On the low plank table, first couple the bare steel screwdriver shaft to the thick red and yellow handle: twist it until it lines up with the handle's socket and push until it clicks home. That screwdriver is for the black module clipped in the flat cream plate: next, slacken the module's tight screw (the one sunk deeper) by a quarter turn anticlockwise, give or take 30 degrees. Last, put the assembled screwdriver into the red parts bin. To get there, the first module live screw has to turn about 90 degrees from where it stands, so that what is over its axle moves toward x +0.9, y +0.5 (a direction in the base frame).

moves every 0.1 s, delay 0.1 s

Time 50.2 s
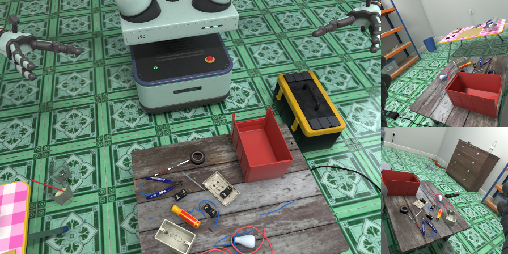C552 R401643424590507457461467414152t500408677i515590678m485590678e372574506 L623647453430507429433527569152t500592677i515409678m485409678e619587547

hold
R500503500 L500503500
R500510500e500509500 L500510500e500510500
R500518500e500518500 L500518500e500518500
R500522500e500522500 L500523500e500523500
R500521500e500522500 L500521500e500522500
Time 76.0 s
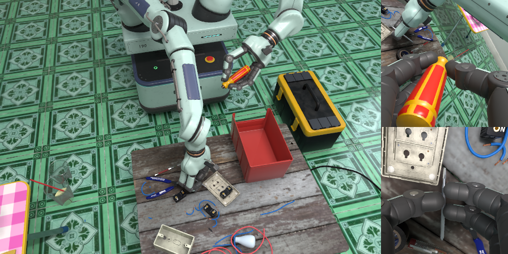C552 R506743377504599490434495425000t500489658i515508660m485509659e483647466 L532678438428546447434430529005t500511673i515482677m485484680e582576529

R497480499t500514490i500487492m500489494e501487502 L498501499
R495473500e503484502 L497502498
R495470500501502499500t500515490i500486492m500489494 L496502497
R494472501502505497500 L495502497
R492479503504509496500 L494502496
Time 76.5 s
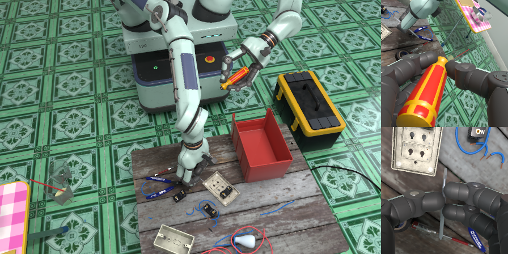C552 R504730377506599491432498427000t500489659i515508661m485508660e483638467 L531679437428546448434430529005t500511673i515482677m485484680e581577528

R492486506505512495500m500489493 L494502496
R492492506505514493500 L494503496
R493493507505516492500 L494503496500499499500
R492494507506516493500 L494503496
R492495507506516493500 L494504496
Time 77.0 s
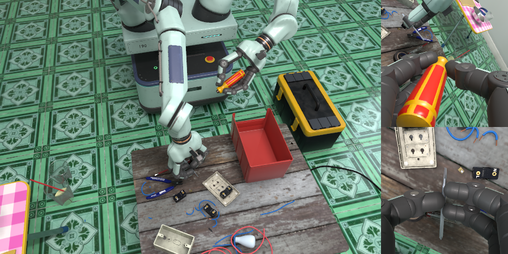C552 R500724381517599497416513448000t500489659i515508661m485508660e479630467 L527680434429547447434431528005t500511673i515482677m485484680e580577525

R492495507506516492500 L494504496
R492494508506516492500 L494503496
R492494508506516493500 L494502496
R493495507506516493500 L494503496
R493495507506516492500e495489502 L494503496
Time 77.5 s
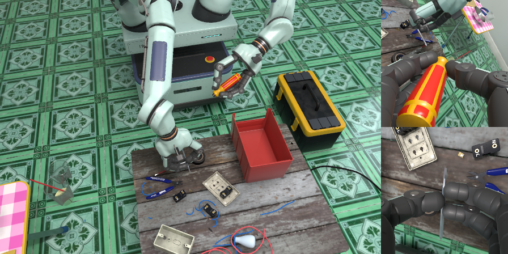C552 R496722385530595500407530478000t500489659i515508661m485508660e475623467 L524682432429547447434431528005t500511673i515482677m485484680e579579522

R492494508505516492500e496487503 L494503496
R492494508505516493500 L493503496501499500500
R492494508506516493500 L493503496
R492495508506516493500 L494503496500500499500
R492495507506516492500 L494504496t500479488m500515495
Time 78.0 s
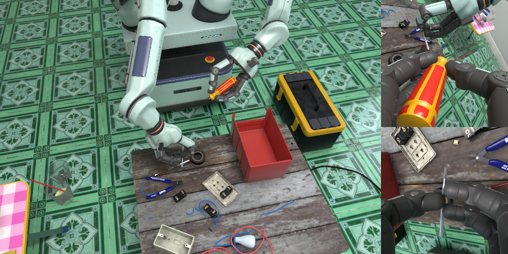C552 R492718389544590498410543510000t500489659i515508661m485508660e472616469 L520684430430547447433431527005t500511673i515482677m485484680e577580519

R492495508506516492500 L493503496
R492495508506516493500 L494503496
R493495508505515493500 L495502496
R492495508505516493500 L494503496
R492495508506516492500e497490504 L493504496500499499500
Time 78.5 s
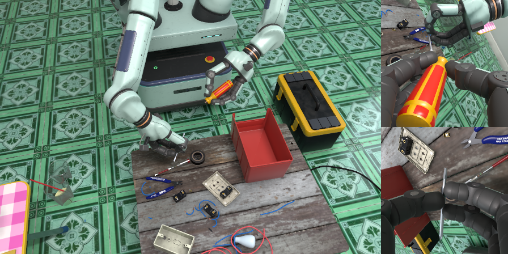C552 R488715393556583491427553543000t500489659i515508661m485508660e469609471 L517686427430547447433431527005t500511673i515482677m485484681e576582517

R493494508506516492500 L494504496
R493495508506516493500 L494503496
R493495508505516493500 L494503496
R492495508505516493500 L494503496
R492495509506515492500 L494503496
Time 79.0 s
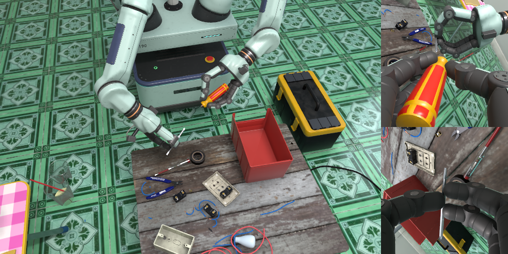C552 R484713397562576482449556565000t500489659i515508661m485508660e467603473 L514688425430548447432431527005t500511673i515482677m485484681e574583514

R494494509506515492500 L494503496
R495494509505515493500 L494503496
R501492511504512495500 L495502496
R506491512503509496500 L495502497
R512489513502505498500 L496502498
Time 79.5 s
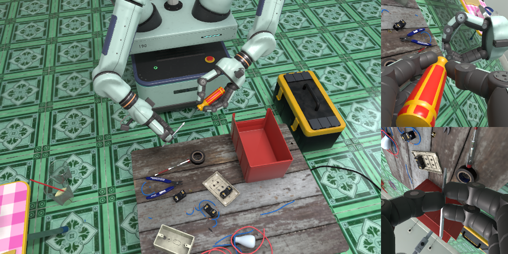C552 R484709402565571472474555579000t500489659i515508661m485508660e466597478 L511690423430548447432432527005t500511673i515482677m485484681e572585511

R514489513501502499500e512489515 L496502498
R513492510
R508495506 L498500499
R504497503
hold
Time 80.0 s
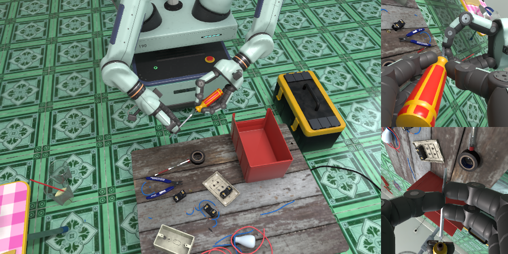C552 R489705407565570472476555580000t500489659i515508661m485508660e470593483 L509690422430548446432431527005t500511673i515482677m485484681e572585510

hold
R500499500
R500498500499501501500
R500498501499502503500
R501497502499502503500
R500497502499502503500 L500500500501500499500
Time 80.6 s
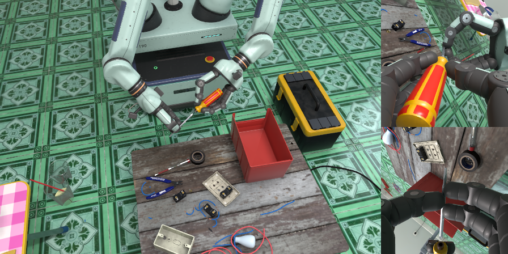C552 R489704407563572470476555580000t500489659i515508661m485508660e472591485 L509690422430548446432431527005t500511673i515482677m485484681e572585510

R499497501499502503500
R500497501499502503500
R501497502499502504500
R500497502499502504500
R500498502
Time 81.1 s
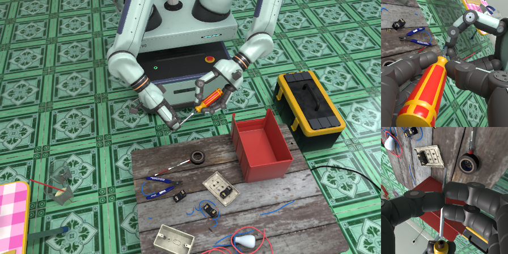C552 R489703408557575466475555580000t500489659i515508661m485508660e477589490 L509690422431549447432432526005t500511673i515482677m485484681e571585510

R501499501499501501500
hold
R501499501
hold
hold
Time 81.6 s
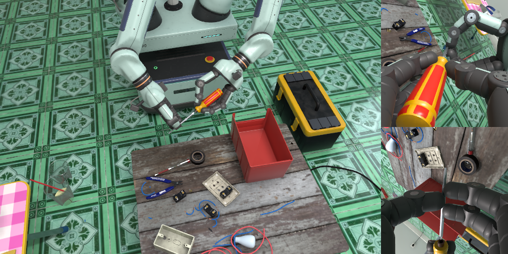C552 R489702408556575465476555580000t500489659i515508661m485508660e478589492 L509690422431549447432432526005t500511673i515482677m485484681e571585510

hold
Li500521491
R500501500
R501500500
R502499501
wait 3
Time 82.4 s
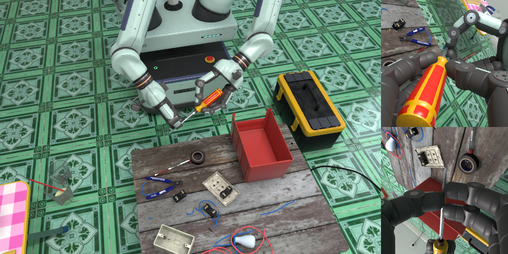C552 R490702409556575465476555580000t500489659i515508661m485508660e478589492 L509690422431549447432432526005t500511673i515482677m485484681e571585510

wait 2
R501500501
R501499502m500488492
R502499502
R502499501
R503499501
R502498501
